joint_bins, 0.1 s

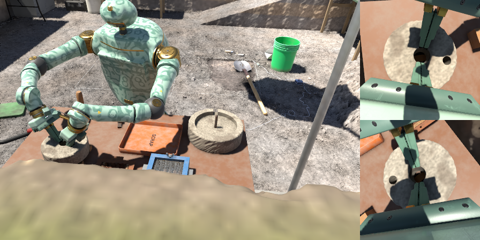R joints 100 19 -83 67 -103 84 -70, 644 -24 85, 0 47 -88, 100 1 0, 1. L joints 88 19 -61 71 115 -100 -15, 643 42 85, 2 -48 -88, -100 1 -2, 1. Torso joints 166. Base. Camera 1254 828 863, -73 -34 -59, -43 90 2

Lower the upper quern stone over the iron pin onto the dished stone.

129 129 128 130 128 129 129 70 128 129 128 130 129 127 130 70 128 128 128 128
